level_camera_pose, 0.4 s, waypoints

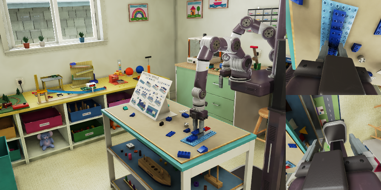R 613 566 1901, 0 100 0, 85 0 52, 94. L 291 665 1359, 0 100 0, -67 0 75, 31. Base. Camera 731, -2 31 95, 100 5 0
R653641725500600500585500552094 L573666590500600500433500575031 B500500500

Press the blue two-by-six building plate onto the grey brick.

L573667590499600500434500575000
